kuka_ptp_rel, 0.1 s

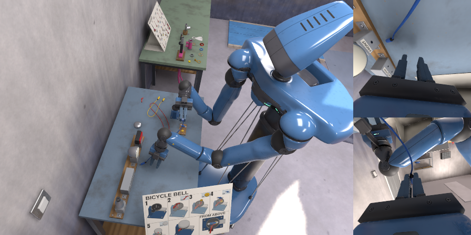R joints 31 1 142 91 -101 -38, 396 -151 313, 41 90 -14, -91 41 0, 10. L joints -36 34 80 -19 -105 76, 580 -56 75, 28 19 -94, -72 69 -8, 29. Torso joints 613. Base. Camera 772 559 1281, -28 -58 -77, -93 35 7

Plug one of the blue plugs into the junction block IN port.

R: PTP_REL {A1 1.73, A2 -0.75, A3 -0.43, A4 -2.16, A5 -1.71, A6 -1.49}
R: GRIP(0.2)
L: PTP_REL {A1 -0.80, A2 0.29, A3 -0.81, A4 -0.14, A5 0.35, A6 -0.22}
